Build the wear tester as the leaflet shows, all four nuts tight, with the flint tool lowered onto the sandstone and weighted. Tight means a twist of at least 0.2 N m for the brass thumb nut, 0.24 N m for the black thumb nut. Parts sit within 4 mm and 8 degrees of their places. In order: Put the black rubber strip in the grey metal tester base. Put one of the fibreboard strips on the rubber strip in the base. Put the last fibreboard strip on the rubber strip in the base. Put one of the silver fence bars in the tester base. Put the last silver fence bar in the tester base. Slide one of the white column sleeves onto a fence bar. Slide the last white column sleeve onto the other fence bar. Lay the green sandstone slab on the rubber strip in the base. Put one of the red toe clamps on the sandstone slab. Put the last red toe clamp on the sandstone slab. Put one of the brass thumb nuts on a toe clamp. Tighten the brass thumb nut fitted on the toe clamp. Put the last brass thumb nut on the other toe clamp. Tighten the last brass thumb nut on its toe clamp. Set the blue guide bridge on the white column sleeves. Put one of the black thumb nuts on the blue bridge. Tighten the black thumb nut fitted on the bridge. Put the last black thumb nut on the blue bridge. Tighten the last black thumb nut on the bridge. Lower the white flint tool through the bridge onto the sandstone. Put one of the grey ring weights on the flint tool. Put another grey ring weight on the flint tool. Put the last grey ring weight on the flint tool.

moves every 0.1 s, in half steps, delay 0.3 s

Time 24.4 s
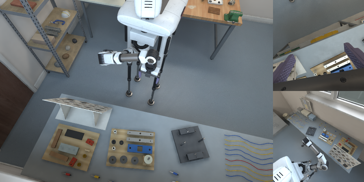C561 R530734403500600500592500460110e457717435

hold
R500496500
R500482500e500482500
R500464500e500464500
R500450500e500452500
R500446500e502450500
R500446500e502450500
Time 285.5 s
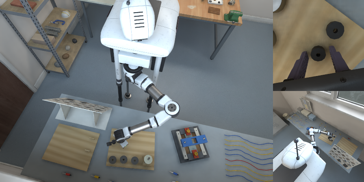C561 R483816316499600501436499577048e565733348

R500498500500502500460
R500500500500500500460
hold
R500500500500500500466
hold
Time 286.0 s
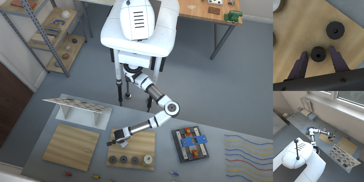C561 R483816316499600500437499578048e564733348

R500494500
R500480500
R500472500
R500474500
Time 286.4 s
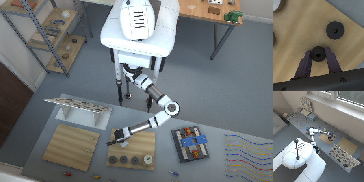C561 R483816316499600500437499577030e564733348

R500484500
R500492500
hold
hold
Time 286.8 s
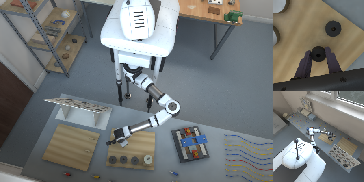C561 R483811316499600500437499577030e565730349

hold
R508476499500492500500
R520450499500482500500
R547436498500458500500
R572442496500436498500
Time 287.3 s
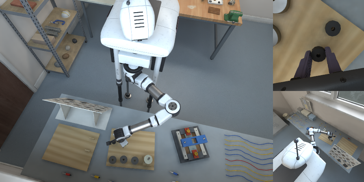C561 R483811316499600500437499577030e565730349

R588456494502424498500
R592470495502420500500
R594480495500416500500
R594482497500416498500
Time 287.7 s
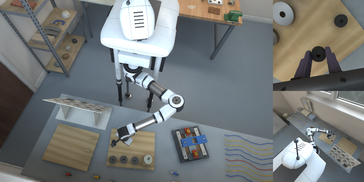C561 R492800315499600500418499557030e571723356

R594482497500418498500
R594484495500418498500
R596484496500418498500e526486561
R596484496500418498500e523488559
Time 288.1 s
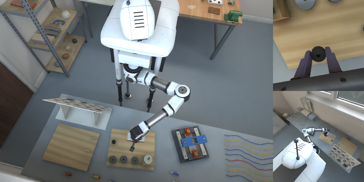C561 R511794314499600500400499501030e580718370

R594484495500418498500
R594482495500416498500
R594482495500416498500
R594484495500418500500
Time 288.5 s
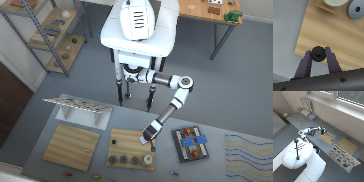C561 R531791313499600500416500445030e586715383

R594484495498418500500
R594484497498418498500
R594482497500418498500
R594482495500418498500
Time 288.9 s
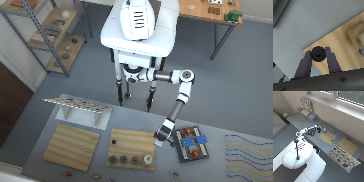C561 R550787312499600501462500407030e588711393

R594484495500418498500
R592484497500418498500e500494512
R588486496498422500500
R580488495498430500500
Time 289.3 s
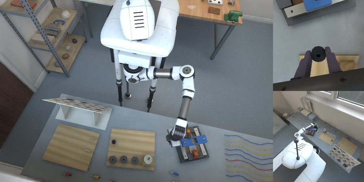C561 R570784311500600500521500402030e588707398

R563492496500446498500
R543498497500462498500
R523510498500480498500
R510518500500492500500
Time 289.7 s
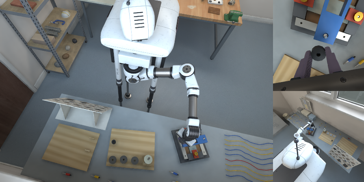C561 R588781311500600500570500428030e588706400

R502514500
hold
hold
hold
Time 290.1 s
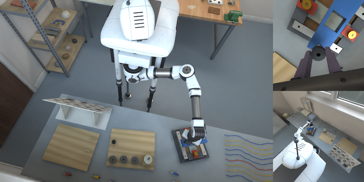C561 R594783310500600500582500442030e588707399

hold
R498500500498500500500
R498502500496500501500
R498506500
R500510498498500502500
R500512498
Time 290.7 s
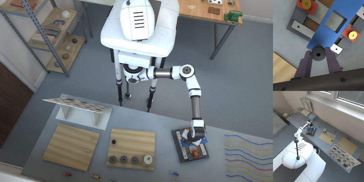C561 R594783310500600500582500442030e588707399

R500512500
R500510500
R500500500
hold
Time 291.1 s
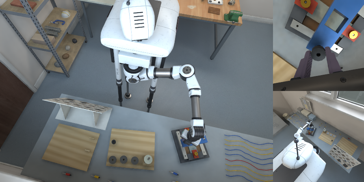C561 R594785310499600498582499442030e589708400

hold
hold
hold
hold
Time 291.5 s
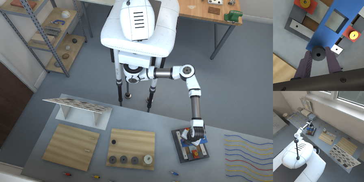C561 R594785310499600498582499442030e589708400

R498498500
R500490500
R500482502
R500486502
R500494500
hold
